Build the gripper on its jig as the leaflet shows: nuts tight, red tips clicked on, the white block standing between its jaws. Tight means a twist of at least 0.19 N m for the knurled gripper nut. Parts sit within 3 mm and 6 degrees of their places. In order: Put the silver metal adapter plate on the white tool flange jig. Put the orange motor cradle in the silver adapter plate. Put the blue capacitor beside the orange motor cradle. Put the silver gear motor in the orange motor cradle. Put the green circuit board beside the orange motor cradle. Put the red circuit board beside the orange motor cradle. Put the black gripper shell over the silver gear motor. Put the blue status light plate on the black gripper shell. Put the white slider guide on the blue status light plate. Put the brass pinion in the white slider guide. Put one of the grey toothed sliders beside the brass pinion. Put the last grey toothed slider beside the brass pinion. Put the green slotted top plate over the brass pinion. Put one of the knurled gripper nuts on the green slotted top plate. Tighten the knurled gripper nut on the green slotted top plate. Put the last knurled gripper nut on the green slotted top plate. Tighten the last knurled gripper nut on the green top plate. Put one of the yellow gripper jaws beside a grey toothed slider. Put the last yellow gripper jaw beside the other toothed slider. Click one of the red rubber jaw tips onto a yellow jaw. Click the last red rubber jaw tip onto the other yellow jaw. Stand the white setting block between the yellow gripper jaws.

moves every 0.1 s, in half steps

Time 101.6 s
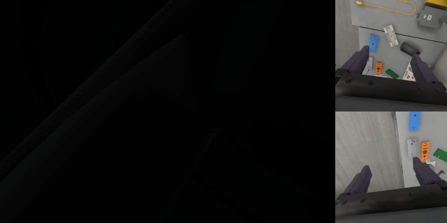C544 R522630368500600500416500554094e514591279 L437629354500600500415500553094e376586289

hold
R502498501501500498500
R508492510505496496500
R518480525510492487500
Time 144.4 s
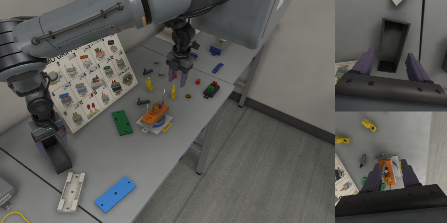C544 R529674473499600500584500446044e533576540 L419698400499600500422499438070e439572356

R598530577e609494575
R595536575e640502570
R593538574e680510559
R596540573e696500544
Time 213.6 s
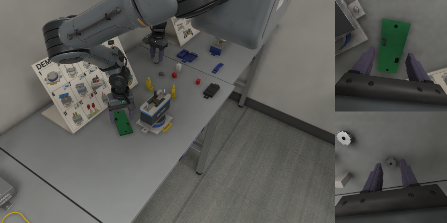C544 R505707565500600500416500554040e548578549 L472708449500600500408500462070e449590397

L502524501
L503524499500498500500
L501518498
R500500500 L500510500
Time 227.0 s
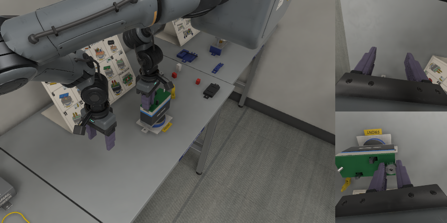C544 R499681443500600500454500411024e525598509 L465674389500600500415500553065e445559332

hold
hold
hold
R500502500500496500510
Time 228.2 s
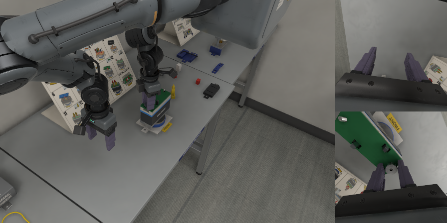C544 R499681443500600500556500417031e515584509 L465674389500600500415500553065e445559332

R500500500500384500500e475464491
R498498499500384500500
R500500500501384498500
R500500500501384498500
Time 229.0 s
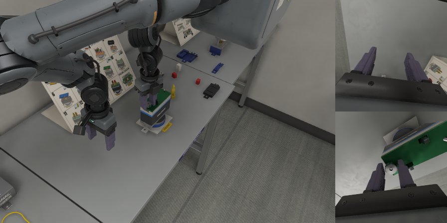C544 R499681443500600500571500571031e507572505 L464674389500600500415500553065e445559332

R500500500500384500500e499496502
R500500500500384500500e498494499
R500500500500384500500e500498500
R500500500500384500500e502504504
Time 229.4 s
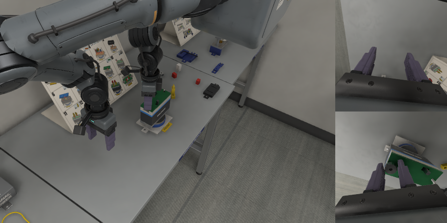C544 R499681443499600500489500599031e506571504 L464674389500600500415500553065e445559332

R500500500500384500500e502504504
R501500498500384500500e498496499
R498500499500384500500e498496499
R500500500500384500500e502504504
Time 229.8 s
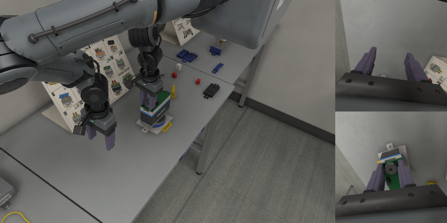C544 R499681443500600500416500555031e506571504 L464674389500600500415500553065e445559332

R500500500500384500500e502504504
R500500500500384500500e502502501
R500500500500384500500e498498499
R500500500501384498500e498498499
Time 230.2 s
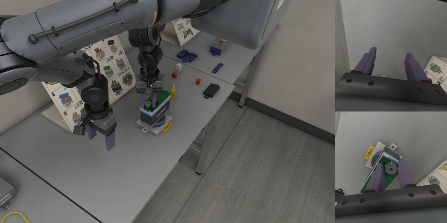C544 R499681443500600500405500470031e506571505 L464674389500600500415500553065e445559332

R500500500501384498500
R501500498500386500500e484468481
R500500500500392500500
R502498501500432500500
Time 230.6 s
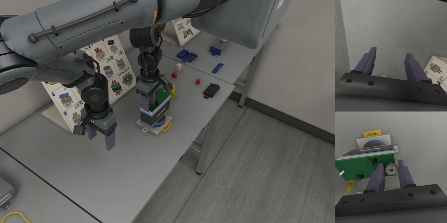C544 R499681443500600500457500410031e503566501 L465674389500600500415500553065e445559332

R499498502
hold
hold
R500500500500502500487
R500500500500506500500
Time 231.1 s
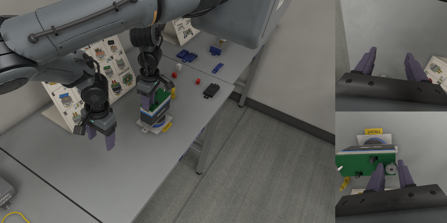C544 R499681443500600500459500409031e503564500 L464674389500600500415500553065e445559332

R500500500500518500500
R500500500500536500500
R500502500500570500500
R500502500500600500500
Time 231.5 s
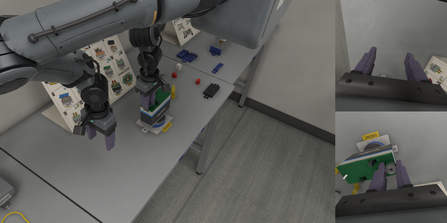C544 R499681443500600500433500425024e505568502 L464674389500600500415500553065e445559332

R500502500500612500492
R500502500500614500500
R500502500500614500500
R500502500500616500500
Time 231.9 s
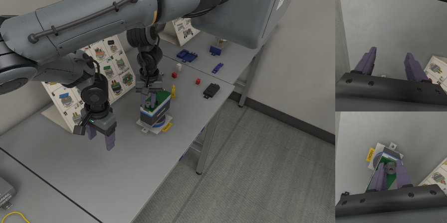C544 R499681443500600500400500502024e510577507 L464674389500600500415500553065e445559332

R500502500500616500500
R500502500500614500500
R502502501500614500500
R502502501500614500500e514520504
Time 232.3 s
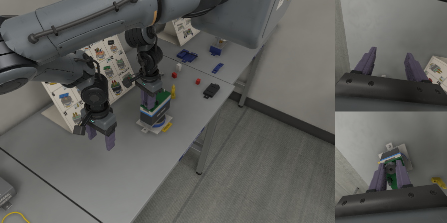C544 R499681443500600500438500578024e516585510 L464674389500600500415500553065e445559332

R502502501500614500500e503506502
R502502501500616500500e502504501
R502502501500616500500e498500499
R502502501500614500500e497496498
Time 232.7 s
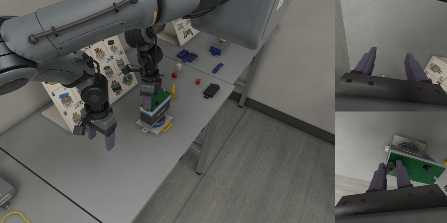C544 R499681443500600500521500598024e516586510 L464674389500600500415500553065e445559331

R502502501500614500500e499500497
R502502501500614500500e499498497
R502502501500614500500e499500497
R502502501500614500500e501504498
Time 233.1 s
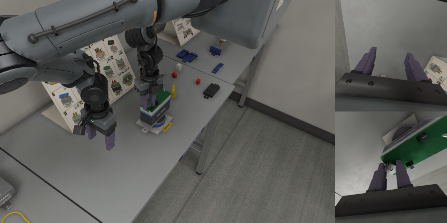C544 R499681443500600500588500547024e516586510 L464674389500600500415500553065e445559332

R502502501500616500500e499500497
R500502500500616500500e496496495
R501502498500614500500e501504498
R500502500500614500500e501504498
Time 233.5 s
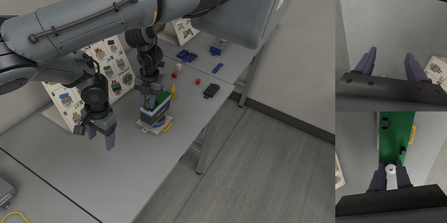C544 R499681443500600500593500463024e516586509 L464674389500600500415500553065e445559332

R500502500500614500500e499500497 L500500500
R500502500500616500500e501502498
R501502498500616500500
R500502500500614500500e522530502
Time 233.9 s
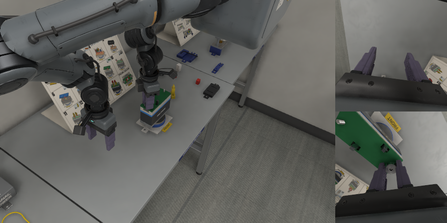C544 R499681443500600500530500405024e517588510 L464674389500600500415500553065e445559332

R500502500500614500500
R501502498500608500500
R500502500500566500500e526532500
R500502500500522500500
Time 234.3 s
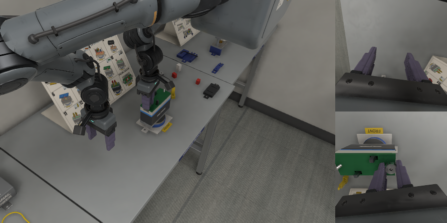C544 R499681443500600500460500408024e523595509 L464674389500600500415500553065e445559332

hold
hold
R500502500500498500510
R500502500500492500508
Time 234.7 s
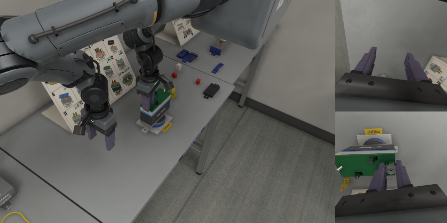C544 R499681443500600500460500409024e523595509 L464674389500600500415500553065e445559332

R500502500500480500500e489484503
R500502500500464500500e476470504
R500502500500430500500
R501500498500398500500e472464499
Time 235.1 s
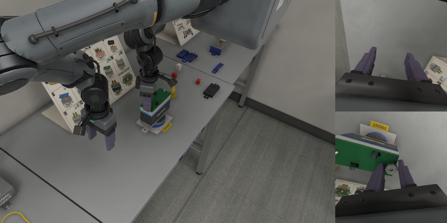C544 R499681443500600500499500400032e519591510 L465674389500600500415500553065e445559332

R501498498498386499500
R500498500500384500500
R500500500500384500500e472460492
R500500500500386500500
